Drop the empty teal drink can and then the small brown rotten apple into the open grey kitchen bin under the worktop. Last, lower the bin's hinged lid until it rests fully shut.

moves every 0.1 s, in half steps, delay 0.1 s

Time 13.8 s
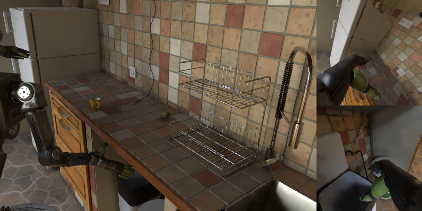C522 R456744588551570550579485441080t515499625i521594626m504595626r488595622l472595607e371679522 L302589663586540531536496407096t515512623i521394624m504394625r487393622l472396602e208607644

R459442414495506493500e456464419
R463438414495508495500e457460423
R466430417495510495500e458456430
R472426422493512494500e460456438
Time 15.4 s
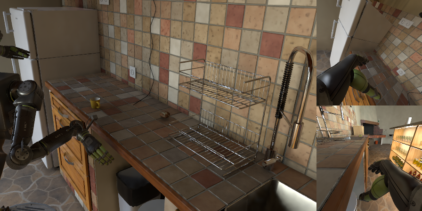C522 R445678527567574499526475407080t515499625i521594626m504595626r488595622l472595607e357660494 L302589663586540532536496407096t515512623i521394624m504394625r487393622l472396602e208607644

R530410465521506496500
R547412502522494494500e542510515
R559430539517484495500e566518526
R564452565511480496500e582506528
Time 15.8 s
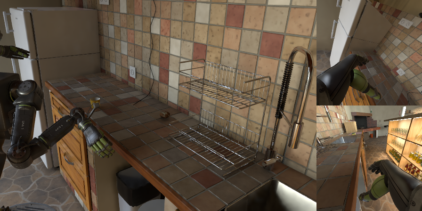C522 R450661522568573508523489403080t515499625i521594626m504595626r488595622l472595607e362659494 L301589662586540532536496407096t515512623i521394624m504394625r487393622l472396602e208607644

R566468582505478497500e589494525
R563476589500478498500e586490528
R560480591500478498500e583486534
R560482591500478498500e576484537
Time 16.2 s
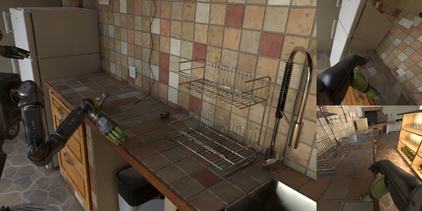C522 R466653541566571524539494408080t515499625i521594626m504595626r488595622l472595607e384658502 L302589663586540532536496407096t515512623i521394624m504394625r487393622l472396602e208607644

R558484592500478498500e573482540
R556484592500480498500e571478542
R556484594498480498500e569476543
R556484594498480498500e564472546
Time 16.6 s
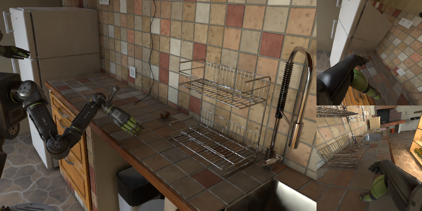C522 R478651558563570533551494414080t515499625i521594626m504595626r488595622l472595607e396655509 L302589663586540532536496407096t515512623i521394624m504394625r487393622l472396602e208607644

R556484594498480498500e559470547
R554486593498480500500e557466549
R551488595498480500500e553464550
R549488594498480498500e550460552
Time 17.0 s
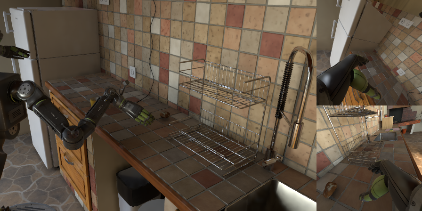C522 R491648581557571542565492424080t515499625i521594625m504595626r488595622l472595607e412646522 L302589663586540532536496407096t515512623i521394624m504394625r487393622l472396602e207607644

R545488585498482498500e543458546
R540488572498486498500e536460540
R528486551500490498500e526468532
R516490532500492498500e514480519
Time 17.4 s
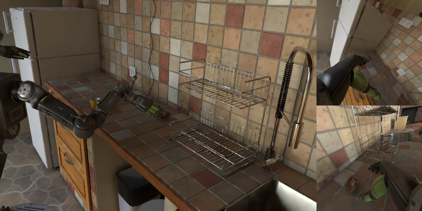C522 R500646597553570547573491432080t515499625i521594626m504595626r488595622l472595607e419639529 L302589663586540531536496407096t515512623i521394624m504394625r487393622l472396602e207607644

R505494513
hold
hold
R503504507
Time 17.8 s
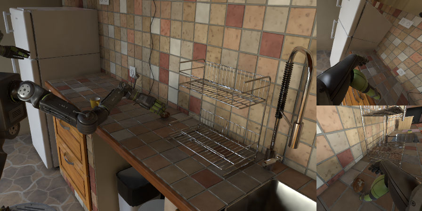C522 R503645602552570549575490435080t515499625i521594625m504595626r488595622l472595607e421636532 L302589663586540531536496407096t515512623i521394624m504394625r487393622l472396602e207607644

R506516518r500499500
R514530530500498502500t500505500i499498500m500499499
R521542537t500499500i499500500m500501500
R525542534t500504500i500498500m500499500
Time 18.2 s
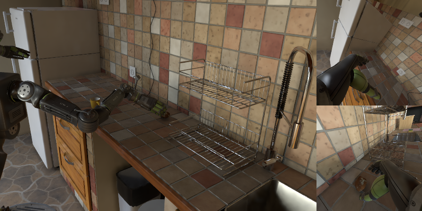C522 R505650607551571549575491435077t515501625i521593625m504594625r488594622l472595607e423633536 L302589663586540532536496407096t515512623i521394624m504394625r487393622l472396602e207607644

R526538522t500499500i501500500e515470524
R524528511i501500500
R520520504t500504500i500495500m500495500r500495500l500496502
R514510501500502498500t500504500i499495500
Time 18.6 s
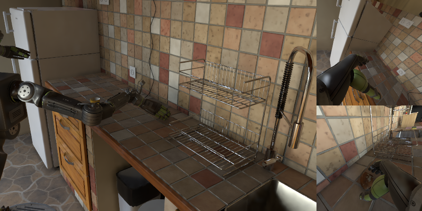C522 R511658611551571549575491435077t515501625i522593626m504594626r488594622l472595607e426628540 L302589663586540531536496407096t515512623i521394624m504394625r487393622l472396602e207607644

R509504498m500495500r500495500l500496501
Rt500503500i500495500m500495500r500495500l500493501
Rt500503500m500495500r500495500l500493501
Rt500503500i500496500m500495500r500495500l500494500
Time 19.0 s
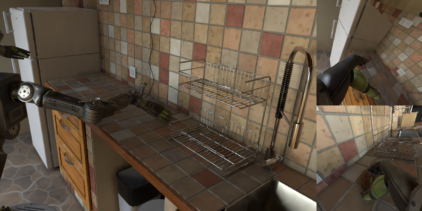C522 R513660611552570549575490434067t515505625i521587626m504588626r488588622l472589609e426627541 L302589663586540531536496407096t515512623i521394624m504394625r487393622l472396602e207607644

Rt500503500i500495500m500495500r500495500l500495500
Rt500504500i500495500m500495500r500495500l500495500
Ri500495500m500495500r500495500l500495500
Rt500504500i500495500m500495500r500495500l500495500
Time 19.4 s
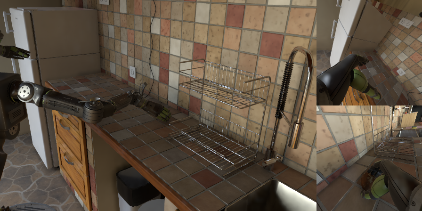C522 R513659611552570549575490434056t515509625i521580626m504580626r488581622l472580609e426627541 L302589663586540531536496407096t515512623i521394624m504394625r487393622l472396602e207607644

Rt500504500i500495500m500495500r500495500l500495500
Rt500504500i500498500m500494500r500495500l500495500
Rt500499500i500500499m500494500r500495500l500495500
Rt500501500i500499500m500499500r500495500l500498500
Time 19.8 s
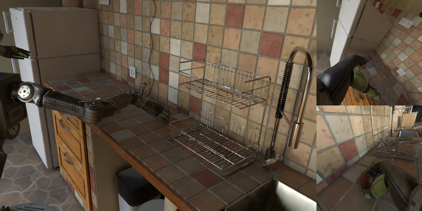C522 R513659611552570549575490434050t515511625i521577626m504575626r488575622l472574609e426627541 L302589663586540531536496407096t515512623i521394624m504394625r487393622l472396602e207607644

Rt500506499i500497499m500500499
Rt500512499i500495500m500499499
Rt501514499i500494500m500497499
R498494498t501512499i500493499m500496499
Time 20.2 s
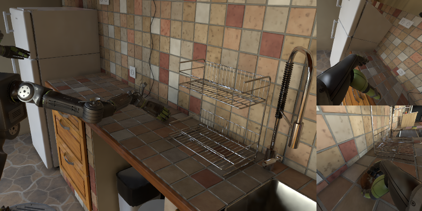C522 R513660611552570549575490434048t515513624i521577625m504575625r488570622l472572609e426627541 L302589663586540531536496407096t515512623i521394624m504394625r487393622l472396602e207607644

R497482497t501512499i500491499m500494499r500498500l501499500
R491466492
R479448475500502500500i499493499
R465442452502506500500
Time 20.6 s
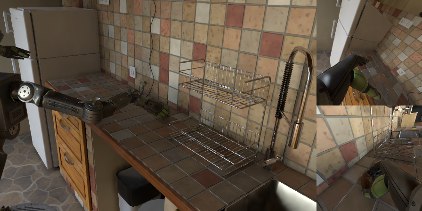C522 R512655610552570549575490434046t515513624i522575625m504574626r488569622l473571609e425630539 L302589663586540531536496407096t515512623i521394624m504394625r487393622l472396602e207607644

R455454431502510500500e471550453
R448476415502512500500e465552445
R446488409502514500500e459552444
R444494406502516500500e454550445
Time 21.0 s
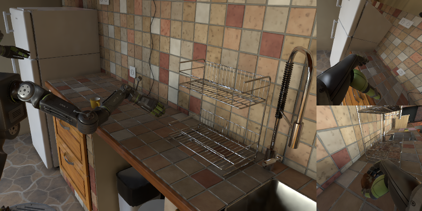C522 R503648595555570546570492429046t515513625i521575625m504574626r488568622l473571609e418641528 L302589663586540531536496407096t515512623i521394624m504394625r487393622l472396602e207608644

R443498410502514502500e452544449
R441500410502514502500e450540448
R441500410502516500500e447536450
R441502412500516500500e445532451
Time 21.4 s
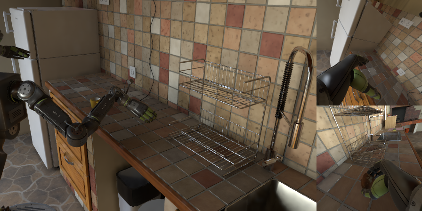C522 R491647575559570540562493422046t515513625i521575625m504574626r488568622l473571609e407650517 L302589663586540531536496407096t515512623i521394624m504394625r487393622l472396602e207608644

R443502412500514502500e443526453
R443504412500514502500e438524454
R441504412500516502500e435522458
R441502414500516502500e435520460
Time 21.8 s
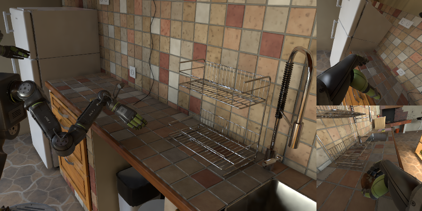C522 R479649556562571534553494415046t515513625i521575625m504574626r488568622l473571609e394655507 L302589663586540532536496407096t515512623i521394624m504394625r487393622l472396602e207607644

R442502416500516502500e434516464
R442502416500516502500e432512465
R440502416499518504500e427510466
R438504415499518504500e427508470
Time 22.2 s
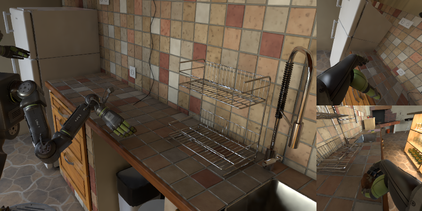C522 R467649537565572526543494410046t515513625i521575625m504574626r488568622l473571609e379658499 L302589663586540532536496407096t515512623i521394624m504394625r487393622l472396602e207607644

R440506416499518504500e426506474
R442506416497518505500e427504476
R448504426497516505500e434500482
R454504439499514506500e446510497
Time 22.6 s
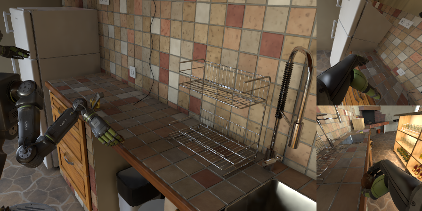C522 R455651520565574517532494405046t515513625i521575625m504574626r488568622l473571609e367659495 L302589663586540532536496407096t515512623i521394624m504394625r487393622l472396602e208607644

R466502458499510504500e465518509
R479502475500508502500e481520512
R490500490498504502500e492510509
hold
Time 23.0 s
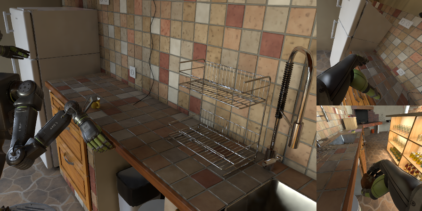C522 R448652509564576512524495403046t515513625i521575625m504574626r488568622l473571609e358662496 L302589662586540532536496407096t515512623i521394624m504394625r487393622l472396602e208607644

hold
hold
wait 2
R501498504
hold
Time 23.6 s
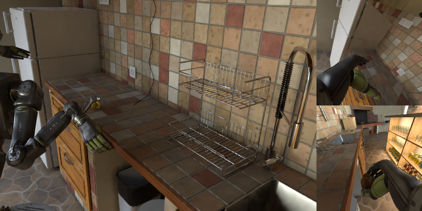C522 R448652509564576511524494403046t515513625i521575625m504574626r488568622l473571609e358662496 L302589662586540532536496407096t515512623i521394624m504394625r487393622l472396602e208607644

hold
hold
R500500502t500512498 L498502502
R500506502e500510500 L498508502e500510500
R498516502e500520498 L499518504e500520500
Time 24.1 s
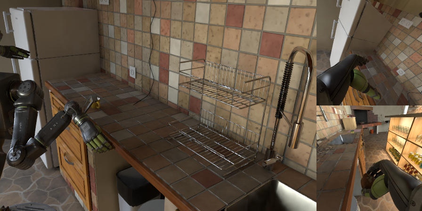C522 R448652510564576511524494403046t515513624i521575625m504574626r488568622l473571609e358662496 L302589662586540532536496407096t515512623i521394624m504394625r487393622l472396602e207607644

R498526502e500530498 L499528504e500530500
R498532502e500536500 L500536502e500536500
R500542502e498542502 L498544502e498544500
R500550502e493548503 L498552502e498550500
